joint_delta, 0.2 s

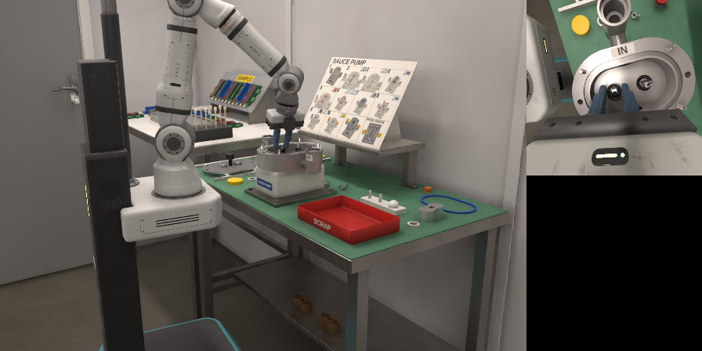R joints 19 2 132 24 55 -123, 389 -38 167, 1 34 -94, 100 -3 0, 26. Torso joints 420. Base. Camera -307 -1525 529, 38 89 -27, 92 -40 -2

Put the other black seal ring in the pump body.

R499519513510470485498 B500500500
